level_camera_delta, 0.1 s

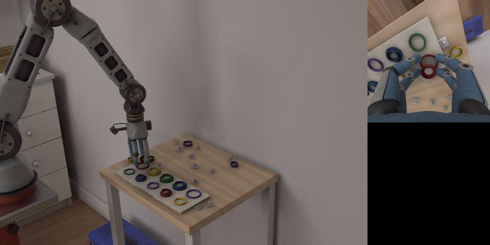R -193 787 1460, 1 100 0, -30 0 95, 27, tips 18 -22 147, 18 21 147, -18 24 148, -18 -25 148. Base. Camera 1634, -2 41 91, 100 5 0

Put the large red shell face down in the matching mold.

R492507497500500501501t500500500i500500500m500494499r500507498 B500500500
